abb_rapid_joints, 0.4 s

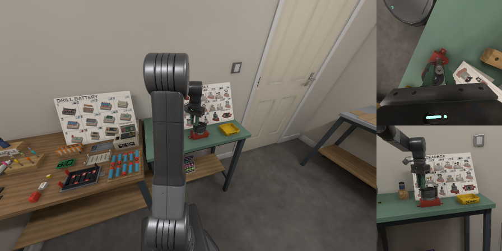R joints 18 32 74 0 73 -147, 532 -225 967, 0 0 -100, 78 63 0, 22. Torso joints 370. Base. Camera -84 -23 1427, 78 -21 -59, -26 -97 0
MoveAbsJ [18.4,32.0,74.4,0.1,73.4,-147.2], vmax, fine, tool0;
g_MoveTo 22.3;
Set_torso [369.9];
Set_base [0.0,0.0,0.0];

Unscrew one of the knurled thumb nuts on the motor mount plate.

MoveAbsJ [18.5,32.1,74.3,0.1,73.5,-165.1], vmax, fine, tool0;
g_MoveTo 37.3;
Set_base [0.1,0.0,0.0];
